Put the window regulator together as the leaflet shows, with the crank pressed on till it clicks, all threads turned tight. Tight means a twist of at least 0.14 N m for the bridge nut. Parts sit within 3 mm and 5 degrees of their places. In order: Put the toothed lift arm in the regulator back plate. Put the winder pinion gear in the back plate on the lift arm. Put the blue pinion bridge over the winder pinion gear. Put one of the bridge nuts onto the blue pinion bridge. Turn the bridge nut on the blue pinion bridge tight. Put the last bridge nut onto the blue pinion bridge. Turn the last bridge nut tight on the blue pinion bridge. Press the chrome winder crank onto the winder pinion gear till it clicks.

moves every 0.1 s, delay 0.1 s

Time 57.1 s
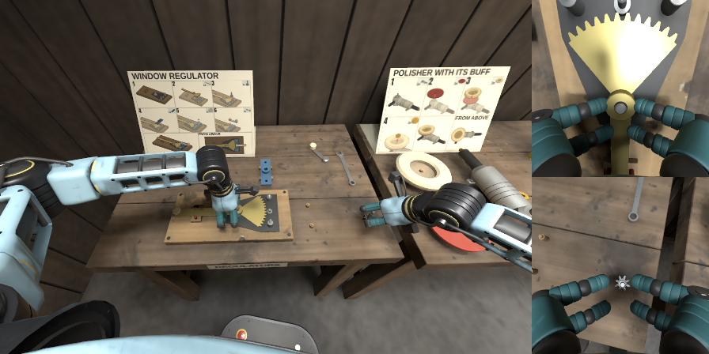C551 R574632325488588546597500526023t519481609i519520609m481520609r481480609e623569237 L471640328507600504503504400024t519520608i519480609m481485608r481516608e397572299

R502514496 Lt500502500i500497500m500497500r500503500
R501514497 Lt500503501i500496500m500495500r500505500
R500508498 Lt500506504i500494502m500489503r500511503
Lt500507505i500494503r500509503
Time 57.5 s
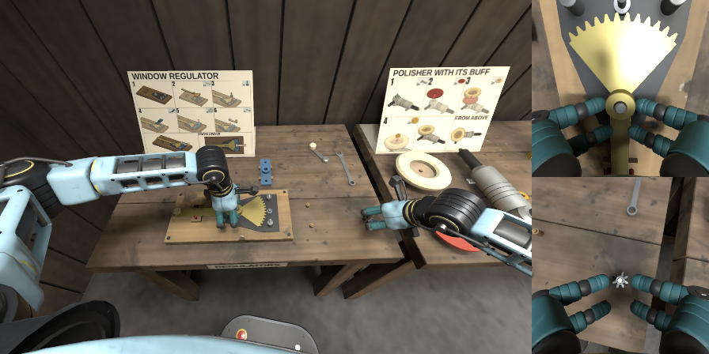C551 R575635324487588546597500526023t519481609i519520609m481520609r481480609e622569236 L471640329507600504503504400030t519523608i519477609m481483608r481518608e397572299

L500498499t500505503i500497502m500493503r500507503
L500488499t500501500r500503502
L500477499t500499499m500498501
L498464500501497500500r500501501
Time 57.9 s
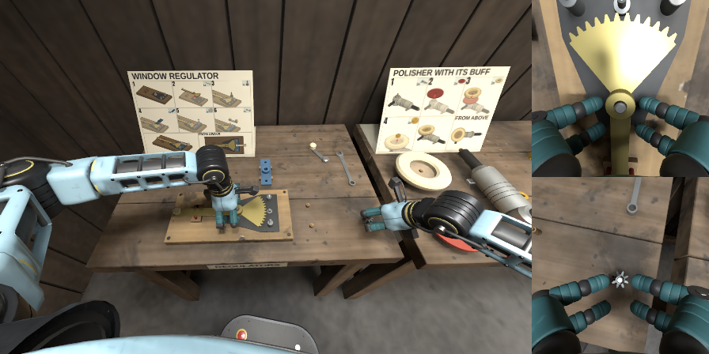C551 R575636323487588546597500526023t519481609i519520609m481520609r481480609e623569236 L471639328507600504503504400039t519528612i519473611m481474611r481526611e397572299

L496456502503494500500
L490451508506490500500
L484451513509487499500
L478457518512484499500
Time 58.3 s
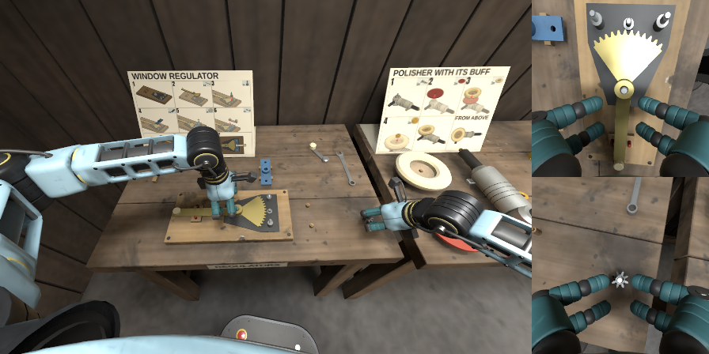C551 R575636323487588546597500526023t519481609i519520609m481520609r481480609e622569236 L470625330507599508509508401038t519527612i519473611m481473612r481527612e395567298

L474465520513483498500
L472473523514483497500
L471478524514483496500
L469482526514483496500
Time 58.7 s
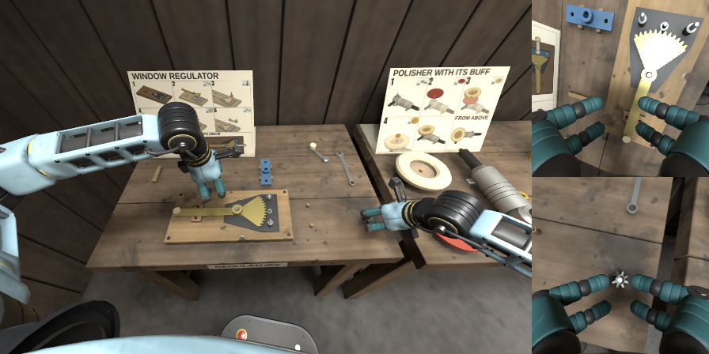C551 R575636324487588546597500526023t519481609i519520609m481520609r481480609e623569236 L462611337506597524529522407038t519527612i519473611m481473612r481527612e388562293

L466485528513482495500
L463488531510481494500
L461492534507481493500
L460496535505480493500
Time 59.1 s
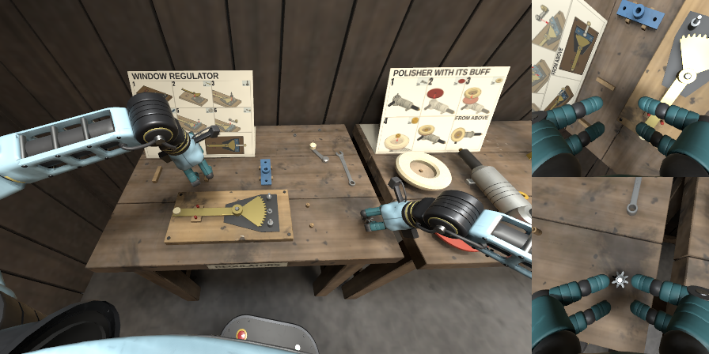C551 R575636324487588546597500526023t519481609i519520609m481520609r481480609e623569236 L450606348505592540550532420038t519527612i519473611m481473612r481527612e383560285

L460499536504480492500
L461505534504480492500
L465509530504482493500
L474514521504486494500
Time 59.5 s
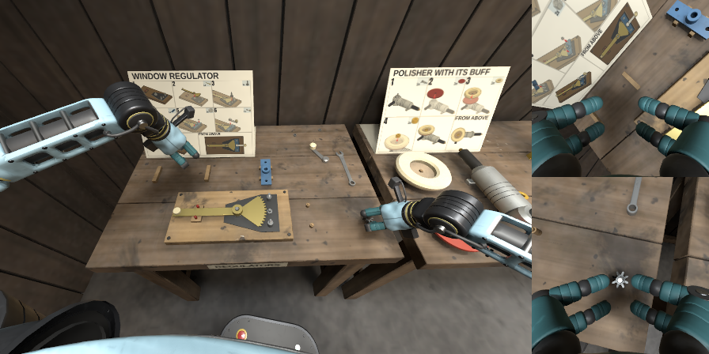C551 R575636324487588546597500526023t519481609i519520609m481520609r481480609e623569236 L436605361503589545571530436038t519527612i519473611m481473612r481527612e380560282

L483515513504490496500
L492511506
hold
hold
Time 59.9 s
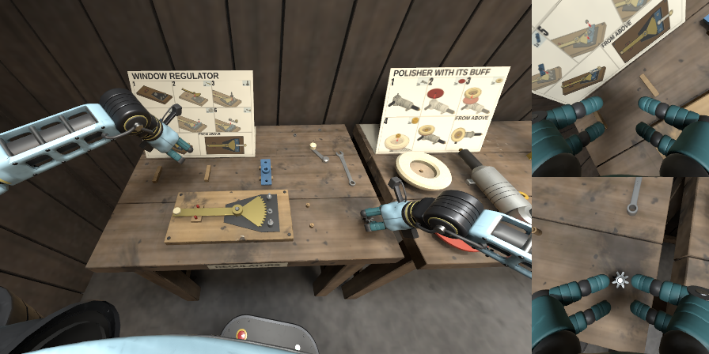C551 R575636324488588546597500526023t519481609i519520609m481520609r481480609e623569236 L429610367502587549581528448038t519527612i519473611m481473612r481527612e380561280

hold
R500508500
R500516500501501500500
R499521499
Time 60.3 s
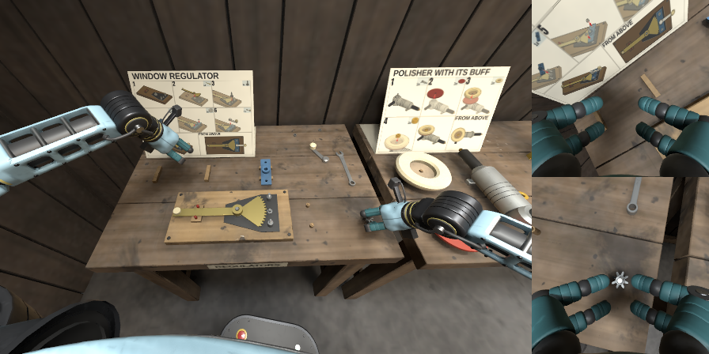C551 R575637324488588546597500526023t519481609i519520609m481520609r481480609e623569236 L429610367501587550581528448038t519527612i519473611m481473612r481527612e380561280

R500519499
R500513499
hold
hold
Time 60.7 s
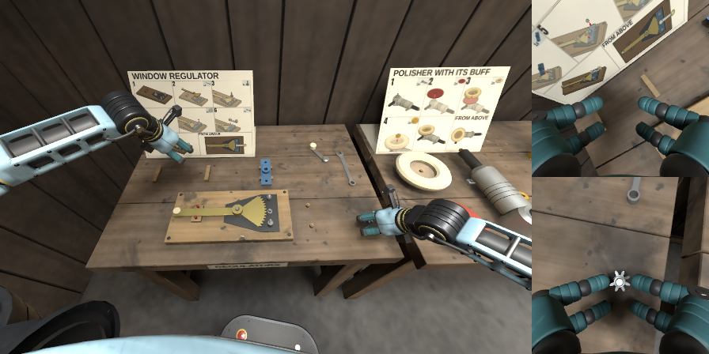C551 R575643324488588547597500525023t519481609i519520609m481520609r481480609e622572237 L429610367501587550581528448038t519527612i519473611m481473612r481527612e380561280

hold
Rt500505500i500495500m500495500r500505500
hold
Rt500505500i500495500m500495500r500505500
Rt500505500i500495500m500495500r500505500
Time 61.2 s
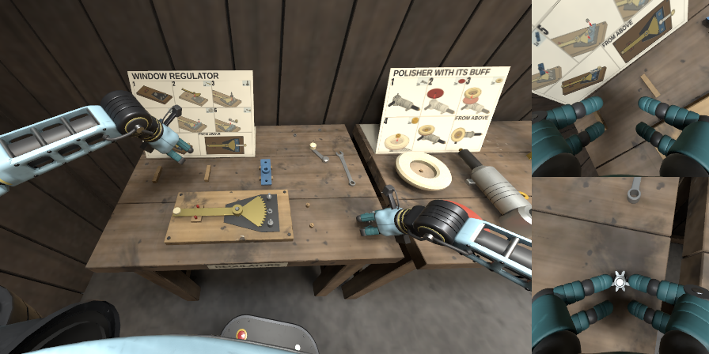C551 R575643324488588547597500525014t519485609i519515609m481515609r481485609e622572237 L429610367501587550581528448038t519527612i519473611m481473612r481527612e380561280

Rt500505500i500495500m500495500r500505500
Rt500505500i500495500m500495500r500505500
Rt500500499i500501500m500495500r500505500
Rt500499499m500495500r500505500
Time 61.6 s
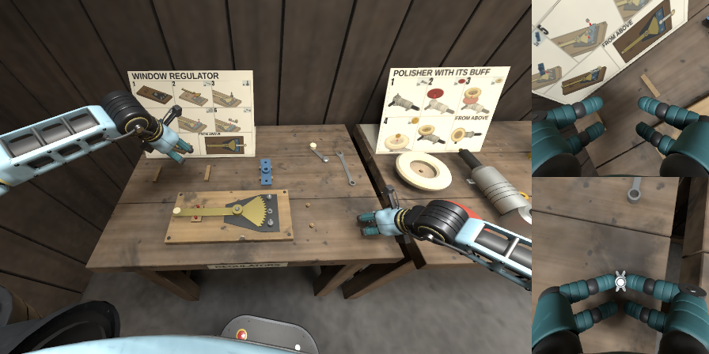C551 R575643324488587547597500525008t519489610i519513610m481511609r481489609e622572237 L429610367501587550581528448038t519527612i519473611m481473612r481527612e380561280

Ri500501499m500495500r500505500
Rt500501499i500499499m500499500r500501500
Rt500503498i500496498m500499498r500501498
Rt500505497i500493496m500496496r500504496
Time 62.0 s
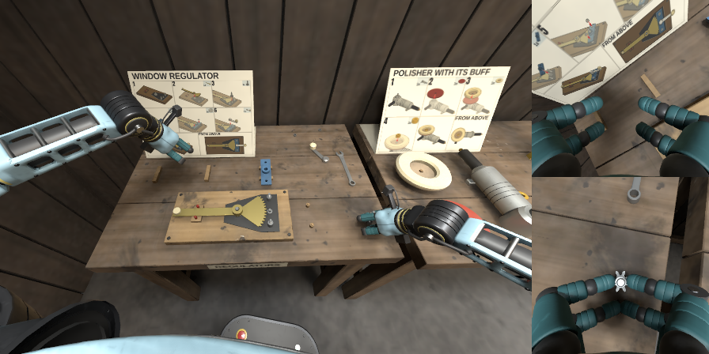C551 R575643324488588547597500525010t519488609i519514609m481507609r481493609e622572237 L429610367501587549581528448038t519527612i519473611m481473612r481527612e380561280

Rt500505497i500492495m500494495r500506495
Rm500495496r500505496
Ri500493496
Rt500505498
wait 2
